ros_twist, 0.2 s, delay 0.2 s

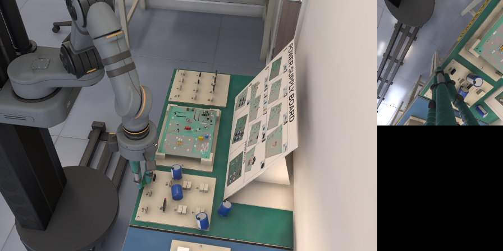R 426 -214 828, -1 -3 -100, 23 97 -3, 18. Base. Camera 655 -861 1775, -10 67 -73, 99 15 0

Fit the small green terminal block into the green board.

twist: {linear: {x: 0.001, y: -0.001, z: 0.009}, angular: {x: 0.03, y: 0.04, z: 0.42}}
gripper: {position: 0.016}
cmd_vel: {linear: {x: 0.000, y: 0.000}, angular: {z: 0.00}}
